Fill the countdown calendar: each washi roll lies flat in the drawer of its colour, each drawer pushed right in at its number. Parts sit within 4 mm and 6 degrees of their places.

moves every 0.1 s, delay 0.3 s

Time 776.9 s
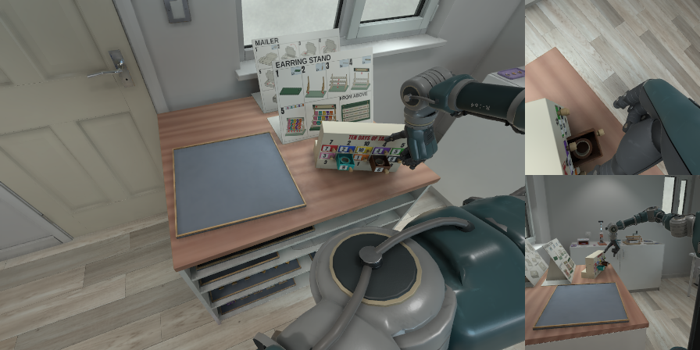C548 R601612371489588547560543433063t515492624i515597626m506543574r490540566l478539559e604534287 E450548

R493503509506516508500
R493506510506516507500
R493507509507515506500e501511504
R493507509507515506500e501512504
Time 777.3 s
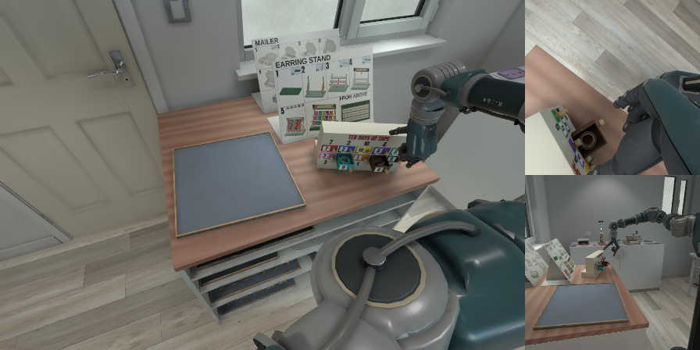C548 R600609373491583556538555425063t515492624i515597626m506543574r490540566l478539559e604535286 E450548

R493507509508516506500
R493507508507515505500
R495506506506511503500
R496504504504507502500
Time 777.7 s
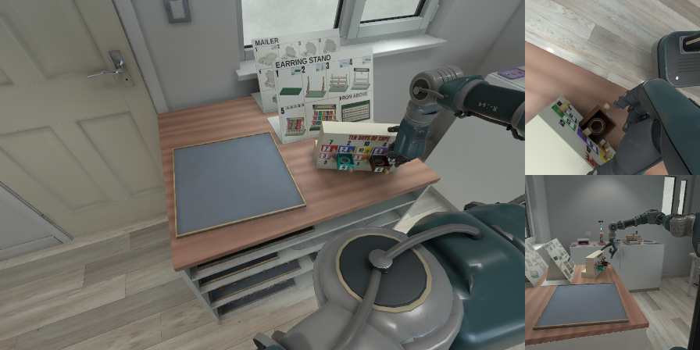C548 R598612377497576565515565425063t515492624i515597626m506543574r490540566l478539559e605539286 E450548

R497501502502504501500
R498500500
hold
hold
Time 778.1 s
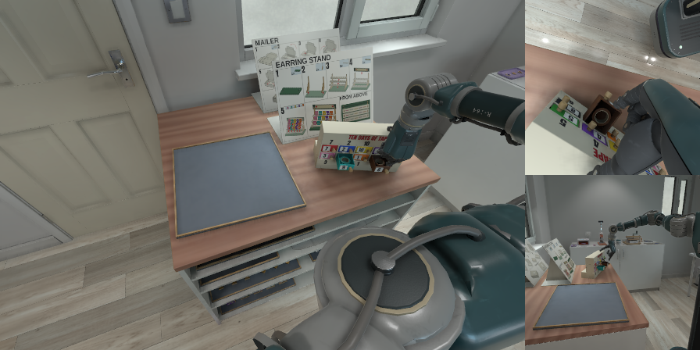C548 R597614380505570571498571430063t515492624i515597626m506543574r490540566l478539559e605540287 E450548

R499503499
R498507498500500501500
R498510498502500501500
R499512498504500500500
